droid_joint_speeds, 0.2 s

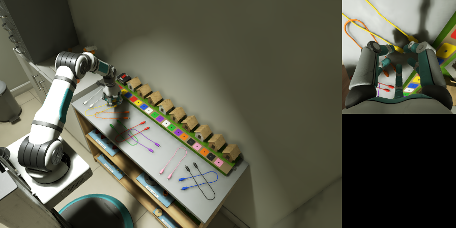R joints -31 61 77 0 43 67, 599 326 55, 0 0 -100, 81 -59 0, 44, tips 0 -30 147, 29 -9 146, 18 24 146, -18 24 146, -29 -9 146. Torso joints 774. Base. Camera 17 -603 1203, 51 39 -77, 66 -75 6

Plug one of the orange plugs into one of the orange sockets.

[-0.01, 0.22, -0.12, 0.00, -0.10, 0.01, 0.72, 0.000, 0.000, 0.000, 0.000, 0.000, 0.000, 0.000, 0.000, 0.000, 0.000, 0.000, 0.000, 0.000, 0.000, 0.000, 0.000, 0.000, 0.000, 0.00]
